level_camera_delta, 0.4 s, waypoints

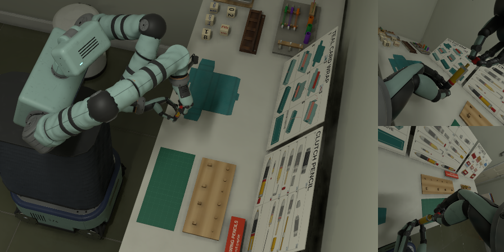R 12 1567 1068, -19 97 15, 42 22 -88, 3, tips 13 29 105, 18 45 106, 4 46 106. L -11 1657 1089, 75 26 -61, -63 0 -77, 10, tips 14 -27 104, 18 -50 105, 4 -50 105. Base. Camera 1777, 2 84 54, 100 -2 0

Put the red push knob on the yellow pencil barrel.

R499503503496500500497t499505498i500498499m500497499 L500500500500500500490t504478491i499516493m500507497 B500500500
